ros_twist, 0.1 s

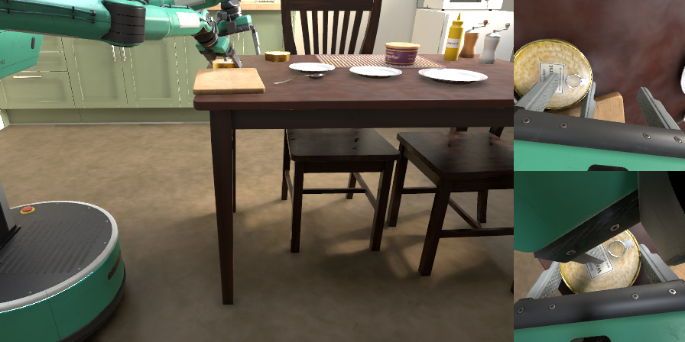R 652 372 770, 37 60 -71, 84 -54 -1, 100. L 709 359 803, 22 -6 -97, 93 -29 23, 110. Camera 712 -1059 1021, 3 90 -43, 100 -4 0

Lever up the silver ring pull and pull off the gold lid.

right_twist: {linear: {x: 0.000, y: 0.000, z: 0.000}, angular: {x: 0.00, y: 0.00, z: 0.00}}
right_gripper: {position: 0.090}
left_twist: {linear: {x: 0.025, y: -0.009, z: 0.000}, angular: {x: 0.00, y: 0.00, z: 0.00}}
left_gripper: {position: 0.110}
